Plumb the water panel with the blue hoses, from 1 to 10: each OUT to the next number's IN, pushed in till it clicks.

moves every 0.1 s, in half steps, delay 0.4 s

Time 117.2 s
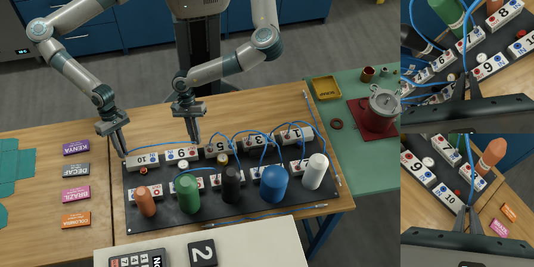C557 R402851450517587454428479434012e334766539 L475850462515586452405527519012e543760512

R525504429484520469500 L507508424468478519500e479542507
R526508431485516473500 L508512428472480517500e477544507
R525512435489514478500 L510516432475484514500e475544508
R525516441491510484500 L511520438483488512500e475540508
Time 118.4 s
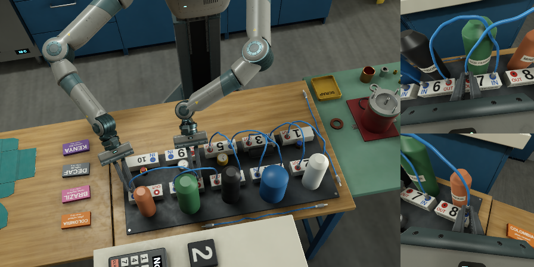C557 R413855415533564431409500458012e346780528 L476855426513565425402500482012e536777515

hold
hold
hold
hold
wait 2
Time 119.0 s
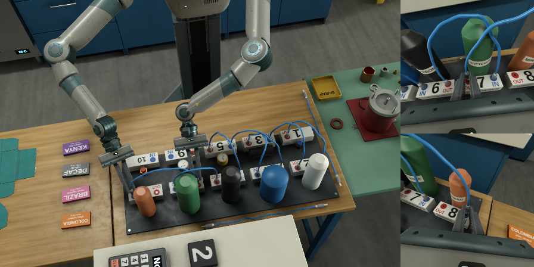C557 R413855414533564431409500458012e347781527 L476856425513565425402500483012e536777515

R503496503
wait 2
R503504503 L501506502
R504512505501500502500 L501512502
R502518506 L499518504
R501518504 L501518504
R501520504 L501520504
R501520504 L501520504500500500500
R501516504 L501516504
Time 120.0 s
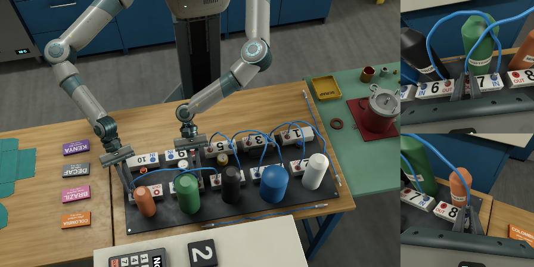C557 R413857414532564431409500458012e347781527 L476857425513565425402500482012e535778515

hold
hold
R501504504503500501500
hold
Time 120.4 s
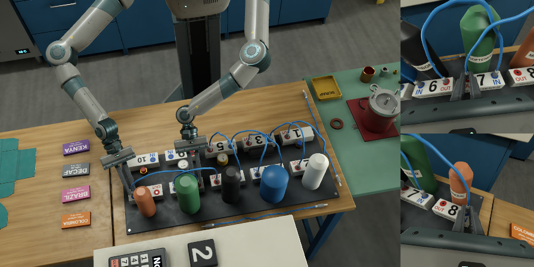C557 R413860414532565431409500458012e348783527 L476860425513565425402500482012e534781516

hold
hold
R501512504 L501512502
R501522504503500501500 L501520504504500501500
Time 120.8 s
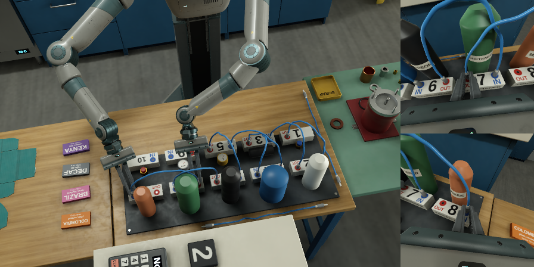C557 R413860414532564431409500458012e349784527 L476861425513564424402500483012e534782516

R501532504505502503500 L501530504506500500500e483514506
R500542506508502504500 L501536504e481516506
R500546506 L501542504509500501500
R498556507509500503500 L502550506511500501500
R498562507512500505500 L502556506513500502500
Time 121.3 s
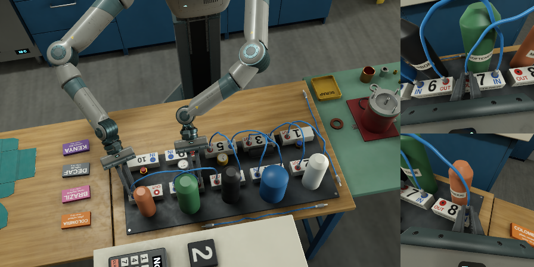C557 R413861414532564431409500458012e349784527 L476861425514564424402500482012e533782516

R496566508 L502554506
L502554506
R498556507 L502550506
R500538506510500505500 L501534504511500501500
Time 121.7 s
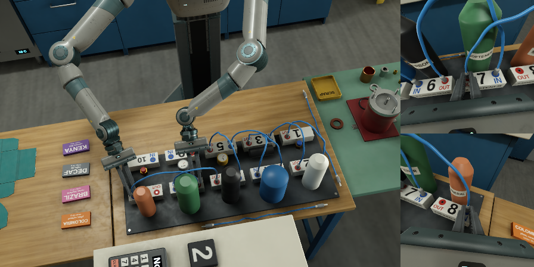C557 R413862414532564430409500458012e350786526 L476863425514564424402500483012e531784517

R501518504506500504500 L501514504506500500500
R501504504503500503500 L501500502504500501500
R503492503501500502500 L501490502502500499500
R503490503 L501488502e501486496
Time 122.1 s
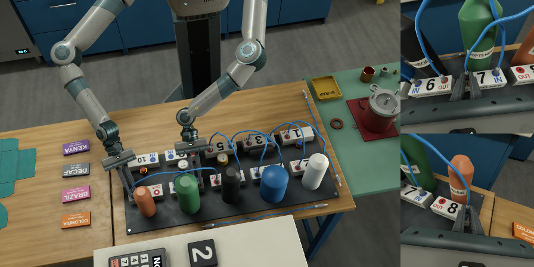C557 R413864414532564430409500458012e351786526 L476864425514563424402500483012e530785517

hold
hold
hold
hold
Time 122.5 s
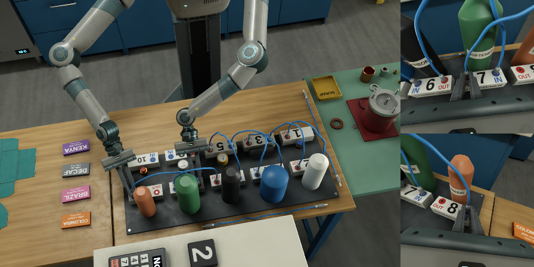C557 R413864414532564430409500458012e350786527 L476864425514564424402500482012e532784517

R503490503498500501516 L501488502498500501516
hold
hold
R501502504500500500500
